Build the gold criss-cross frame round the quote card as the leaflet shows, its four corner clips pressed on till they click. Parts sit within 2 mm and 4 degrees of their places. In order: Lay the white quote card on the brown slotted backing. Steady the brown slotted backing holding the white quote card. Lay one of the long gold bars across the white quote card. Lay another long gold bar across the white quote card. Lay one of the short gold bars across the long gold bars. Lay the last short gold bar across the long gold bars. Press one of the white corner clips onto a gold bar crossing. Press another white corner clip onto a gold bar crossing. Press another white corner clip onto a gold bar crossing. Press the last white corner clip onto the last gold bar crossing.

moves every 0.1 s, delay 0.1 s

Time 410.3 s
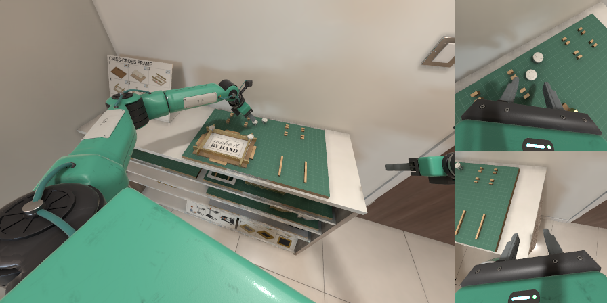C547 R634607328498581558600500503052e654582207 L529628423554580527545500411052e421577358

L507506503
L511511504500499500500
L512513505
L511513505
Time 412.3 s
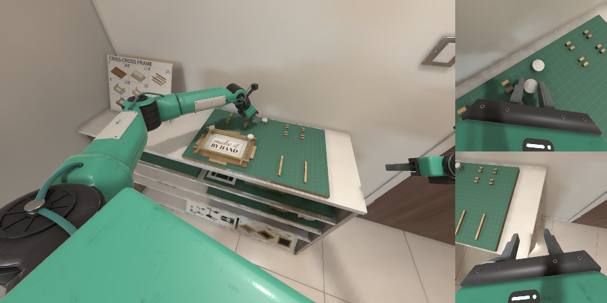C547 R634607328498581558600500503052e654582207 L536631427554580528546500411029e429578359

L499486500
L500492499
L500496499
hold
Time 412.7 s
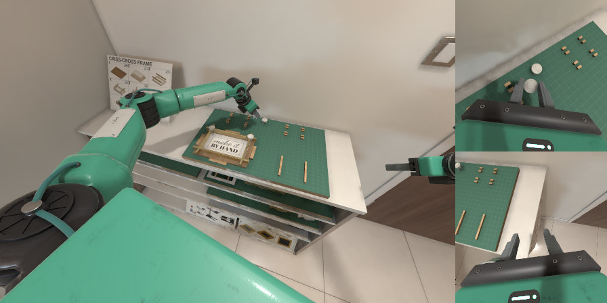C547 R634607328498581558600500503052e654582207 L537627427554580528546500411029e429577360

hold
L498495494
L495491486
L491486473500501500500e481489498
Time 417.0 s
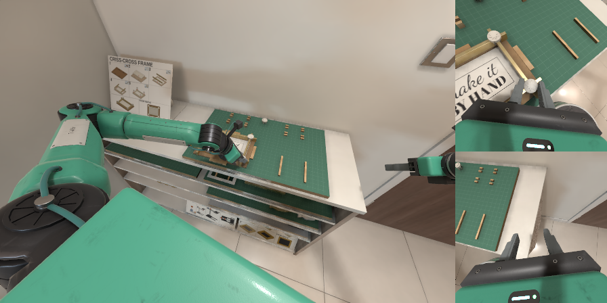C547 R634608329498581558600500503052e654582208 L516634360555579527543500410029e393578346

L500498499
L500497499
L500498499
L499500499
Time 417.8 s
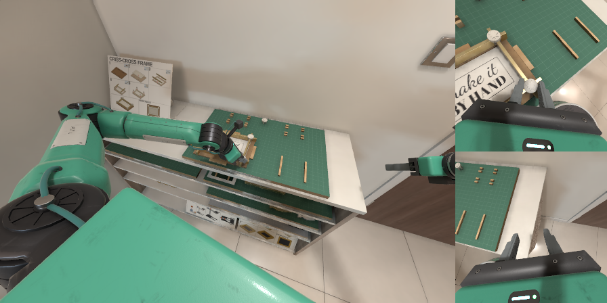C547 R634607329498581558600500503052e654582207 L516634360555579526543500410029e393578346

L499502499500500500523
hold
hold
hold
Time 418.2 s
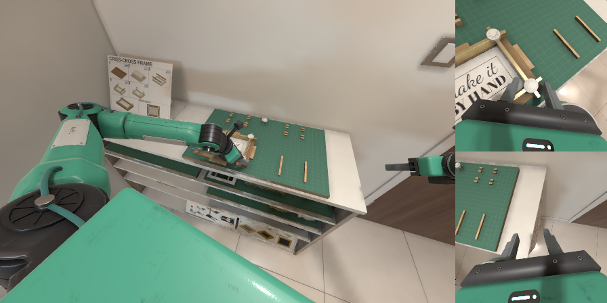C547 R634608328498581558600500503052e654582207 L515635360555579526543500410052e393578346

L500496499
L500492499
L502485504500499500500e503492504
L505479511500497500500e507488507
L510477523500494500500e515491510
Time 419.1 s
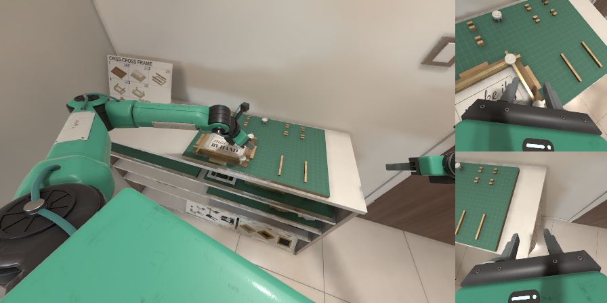C547 R634607328498581558600500503052e654582207 L523624377551580533555499417052e405574352

L521497547501488499500e533501513
L521499548501488500500e536499513
L521500548501488500500
L522502548501488500500
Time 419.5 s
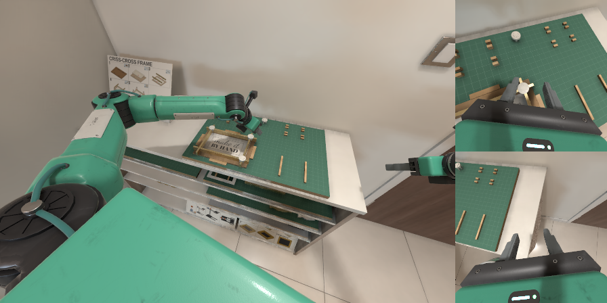C547 R634607328498581558600500503052e654582207 L533623397544580541569499427052e419575358

L522504549501488500500
L521506547501489500500
L518508540501490499500
L512508529501492499500
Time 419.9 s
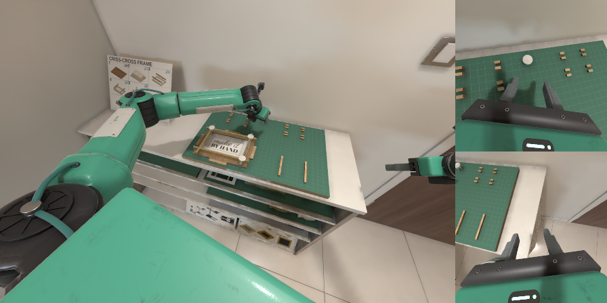C547 R634608328498581558600500503052e653582207 L542625417537580548579499439052e435577360

L507506517
L502503508501498500500
L500501502
hold
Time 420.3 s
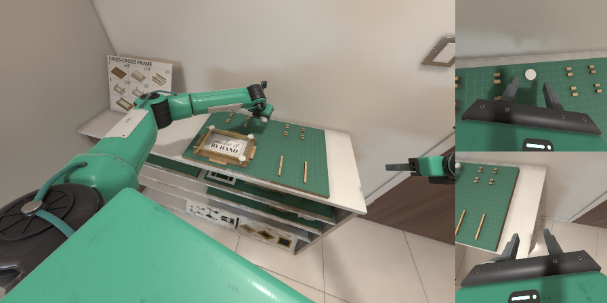C547 R634607328498581558600500503052e653582207 L545628423534579550583499444052e440578361

hold
hold
L501503503
L503507507e509501500
L505511510
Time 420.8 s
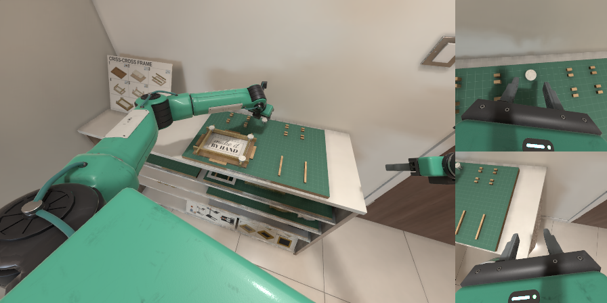C547 R634607328498581558600500503052e654582207 L545629425534579550583499444052e441579361

L507512511
L506514510
L505512508
L503509506
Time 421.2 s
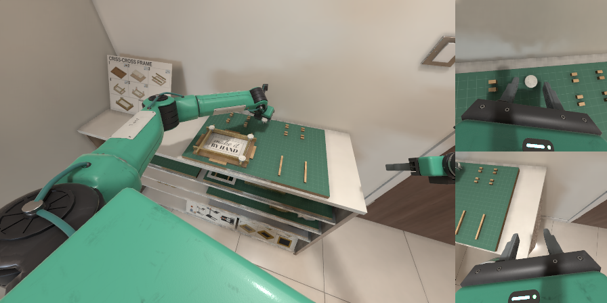C547 R634607328498581558600500503052e653582207 L548635429534579550583499444052e446581360

L503507504
hold
hold
hold
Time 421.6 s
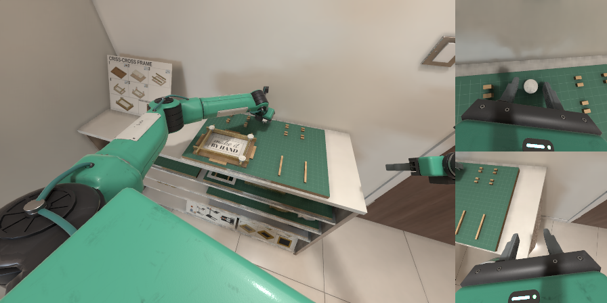C547 R634607328498581558600500503052e653582207 L550637431534579550583499444052e448582360

L498499499500500500468
hold
hold
hold
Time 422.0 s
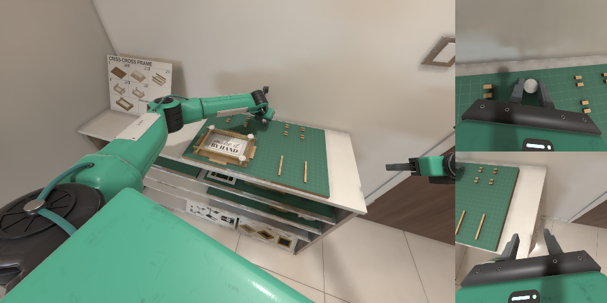C547 R634607328498581558600500503052e653582207 L549637431534579550583499444029e448582360

hold
L499495499
L500489499
L500481500
L499477499
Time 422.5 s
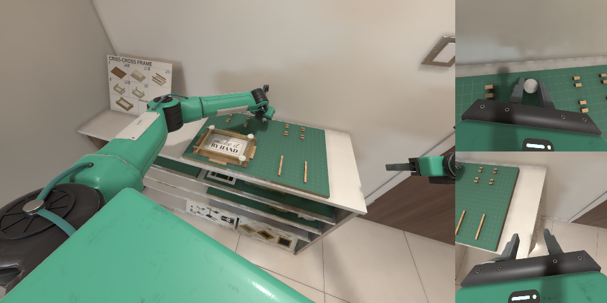C547 R634607328498581558600500503052e653582207 L550634431534579550583499444029e448580360

L498479499
L499485500
hold
L500497499
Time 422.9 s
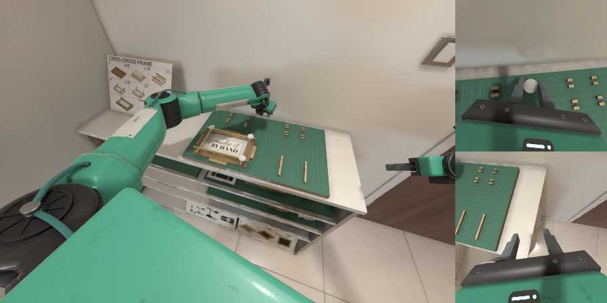C547 R634607328498581558600500503052e654582207 L549627431534579550583499444029e447578361

hold
hold
L493494495501501500500
L485489490501502500500
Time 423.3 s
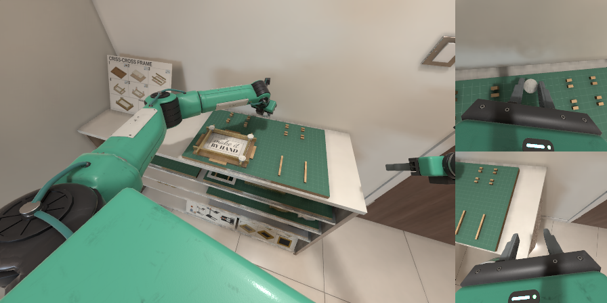C547 R634607328498581558600500503052e653582207 L549627430535579550583500444029e446577361

L473486483500504500500
L464486477499507500500
L457489472499508500500e448493494
L455492470500508500500e448493491
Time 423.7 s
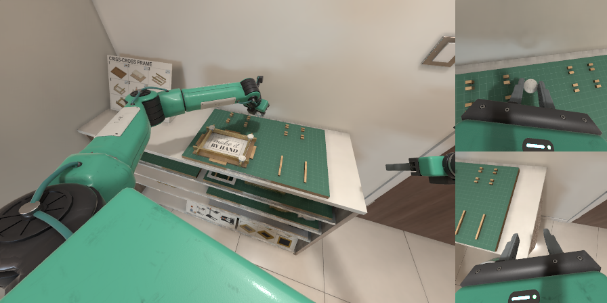C547 R634607328498581558600500503052e654582207 L535622421539579548578500437029e428575360

L455494470500508500500
L455496469499509500500
L455498469499509500500
L454498469499509500500
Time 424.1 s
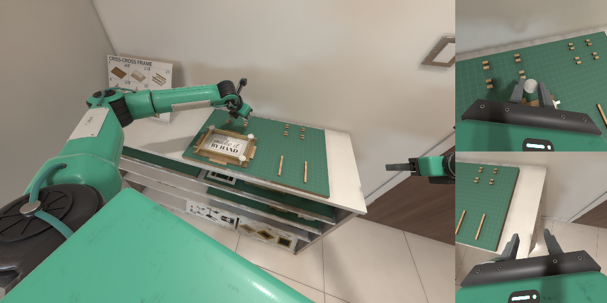C547 R634607328498581558600500503052e654582207 L517620409544579543570500428029e405573353

L453499468499509500500
L454500469500509500500
L454501469500509500500e456489470
L455502469499509500500
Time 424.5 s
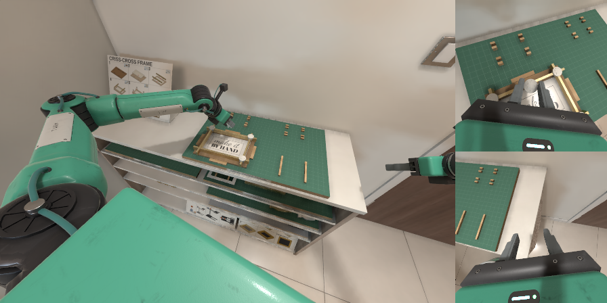C547 R634607328498581558600500503052e654582207 L498620396549579537560501420029e385570341

L455503469499508500500
L455505469500508500500
L456506470500508500500
L460508472499508500500
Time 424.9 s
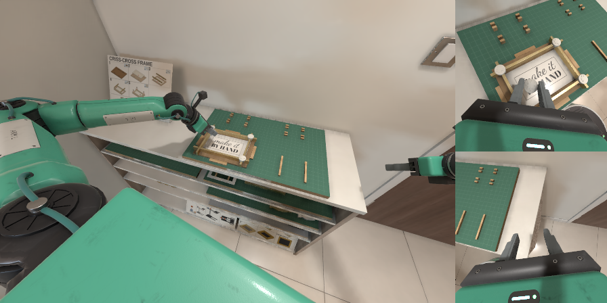C547 R634607328498581558600500503052e654582207 L480622383553579531550501414029e368565325

L467511478499506500500
L475514483500505500500
L486512490
L494509495
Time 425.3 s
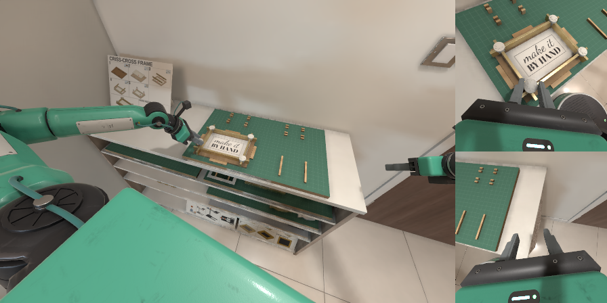C547 R634607329498581558600500503052e654582207 L469627376555579527544500410029e361562315

hold
L499501499
hold
hold
L501500499500501500500
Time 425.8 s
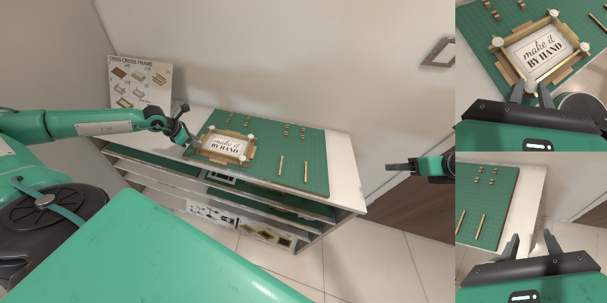C547 R634607329498581558600500503052e654582207 L468629376555579527544500410029e361562314

L502502499
L501505499
L500507499
L500508499
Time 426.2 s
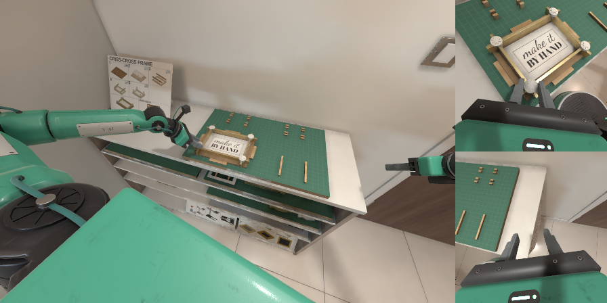C547 R634607329498581558600500503052e654582207 L469631376555579527543500410029e362562315

L500508499
L500508499
L500507499
L500504499
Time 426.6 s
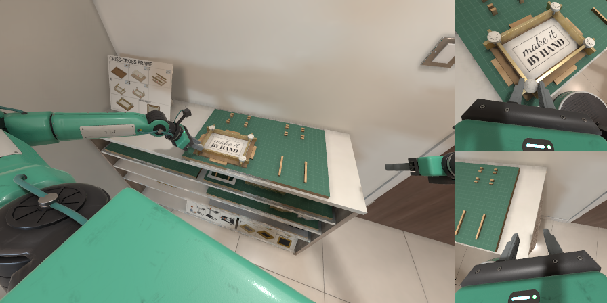C547 R634607329498581558600500503052e654582207 L469634376556579527543500410029e362563316

hold
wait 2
L500504499
L500506499
L500508499
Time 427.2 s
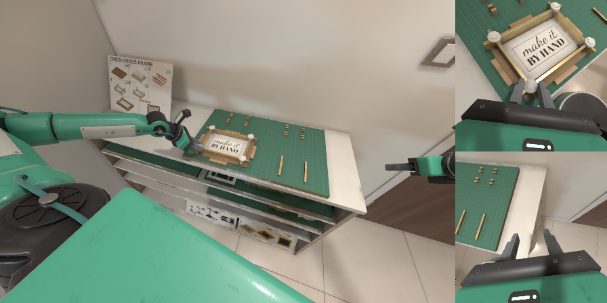C547 R634607329498581558600500503052e654582208 L469634377556578527543501410029e362563316

L499510499499500501500
L500509499
hold
L500505499
L500502499
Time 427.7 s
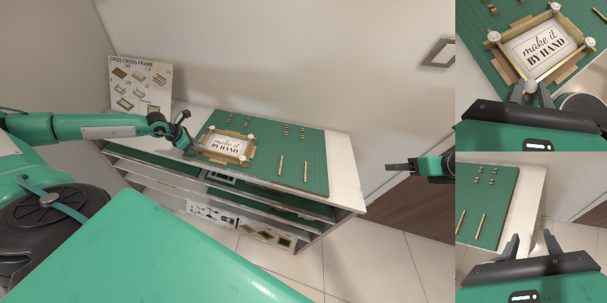C547 R634608329498581558600500503052e654582208 L469634377556578528543501410029e362563317

L500500499
L500498499
L500497499
hold
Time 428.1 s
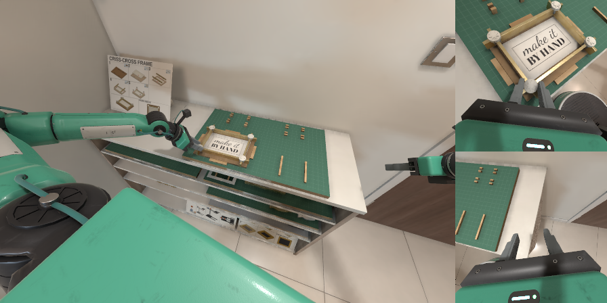C547 R634607329498581558600500503052e654582207 L469634376555579527543500410029e362563316

L500500499
L500502499
L500502499
hold
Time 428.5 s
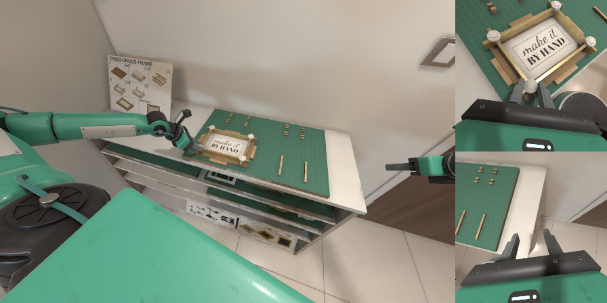C547 R634607329498581558600500503052e654582207 L469634376555579527543500410029e362563316

hold
L500501499500500500531
hold
hold
hold
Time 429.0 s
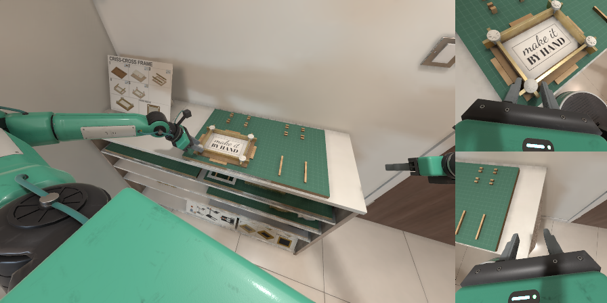C547 R634607329498581558600500503052e654582207 L469635376555579527543500410060e362563316

L500499498
hold
L499497499
L499492499
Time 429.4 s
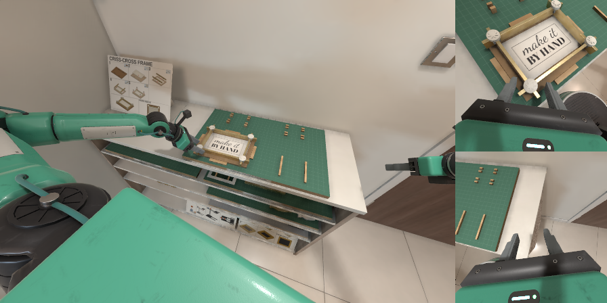C547 R634607329498581558600500503052e654582207 L469635376555579527543500410060e362563316

L498485498
L495477495
L489470491
L483465486
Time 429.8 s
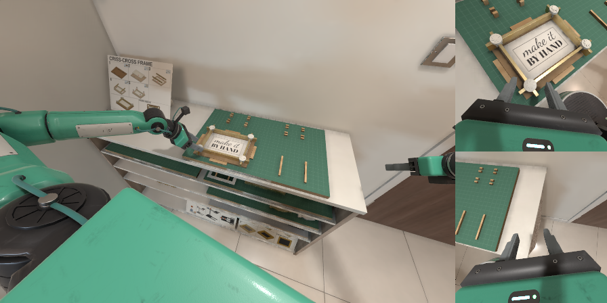C547 R634607329498581558600500503052e654582207 L467628375555579527543500410060e359560311

L479464484e485490471
L479467484e486493470
L484475487500501499500
L489483491
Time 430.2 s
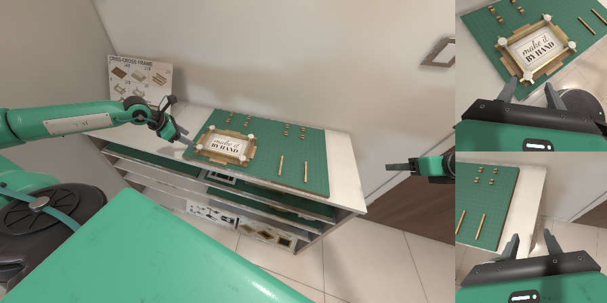C547 R634607329498581558600500503052e654582207 L459614369555579527543501410060e354556299

L494491495
hold
L499498499
hold
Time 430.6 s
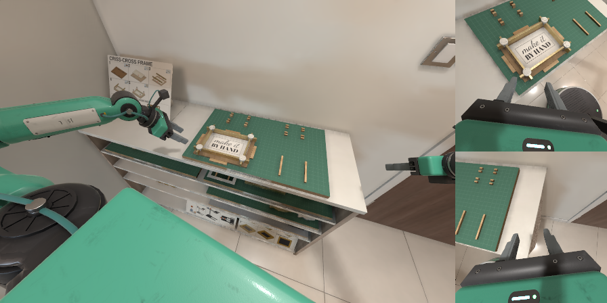C547 R634607329498581558600500503052e654582207 L457611367556578527543500410060e353555297

L500499499
hold
hold
hold
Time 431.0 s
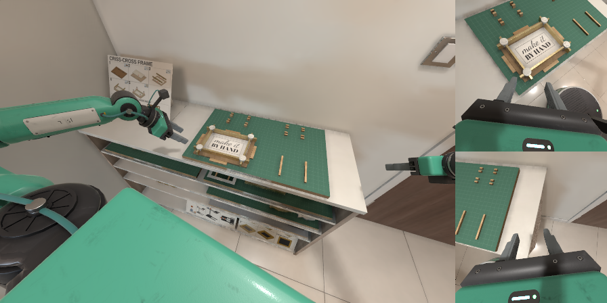C547 R634607329498581558600500503052e654582207 L457610367556578527543500410060e353555297

hold
hold
